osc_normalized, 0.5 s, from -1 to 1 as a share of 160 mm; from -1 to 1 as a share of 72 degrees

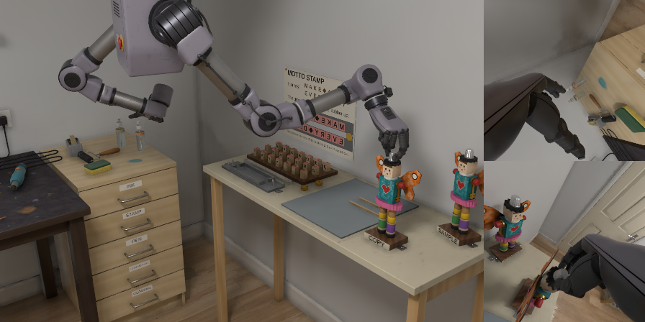R 588 -402 1077, 1 1 -100, 22 -97 -1, 15, tips 14 32 124, 22 62 125, 5 62 124, -12 43 56, -28 40 51. L 23 484 1012, -69 59 -42, -71 -66 24, 96, tips 15 12 123, 26 -105 124, 5 -106 125, -16 -106 122, -40 -102 103. Base. Camera -281 -1641 1643, 30 88 -37, 94 -33 -3

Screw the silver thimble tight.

[-0.004, 0.000, -0.001, 0.003, 0.000, -0.667, 0.99, 0.000, 0.000, 0.000, 0.000, 0.000, 0.000, 0.000, 0.000, 0.000, 0.000, 0.000, 0.000, 0.000, 0.000, 0.000, 0.000, 0.000, 0.000, 0.000, 0.000, 0.000, -1.00, 0.000, 0.000, 0.000, 0.000, 0.000, 0.000, 0.000, 0.000, 0.000, 0.000, 0.000, 0.000, 0.000, 0.000, 0.000, 0.000, 0.000, 0.000]
